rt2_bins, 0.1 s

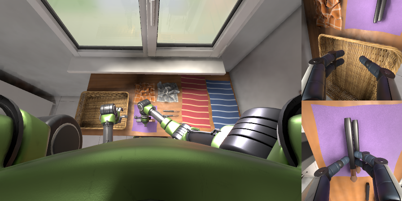R 278 43 46, 2 -1 -100, 100 1 2, 11, tips 0 -14 144, 12 14 146, -12 13 146. L 311 237 160, 45 -4 -89, -89 -1 -45, 36, tips 0 27 146, 12 -26 146, -12 -26 146. Base. Head 0 69. Camera 88 1 1027, 36 0 -93, 0 -100 0

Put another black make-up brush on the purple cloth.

0 128 129 128 128 128 128 255 128 128 128 128 128 128 128 128 128 128 128 128 128 128 128 182 128 128 128 128 128 128 128 128 128 128 128 128 128 128
